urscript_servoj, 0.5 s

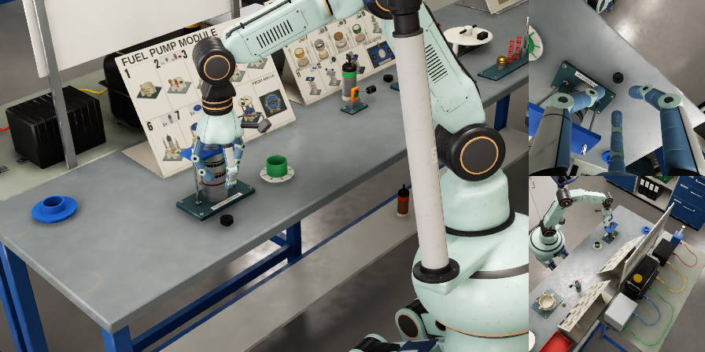R joints -56 15 92 -10 68 -39, 281 393 121, 0 0 -100, -15 99 0, 41, tips 0 -29 147, 25 14 147, -25 14 146. Torso joints 144. Base. Camera -765 1224 910, 64 -57 -51, -69 -72 -5
servoj([-0.9769, 0.2566, 1.5999, -0.1798, 1.1787, -0.6826])
rq_move(181)
set_thumb([0.000, -0.029, 0.147])
set_index([0.025, 0.014, 0.147])
set_middle([-0.025, 0.014, 0.146])
set_torso([0.144])
set_base([0.000, 0.000, 0.0000])

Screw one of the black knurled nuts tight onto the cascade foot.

servoj([-0.9639, 0.3054, 1.6749, -0.1881, 1.0467, -0.8361])
rq_move(180)
set_middle([-0.025, 0.014, 0.147])
set_base([0.000, 0.000, -0.0001])
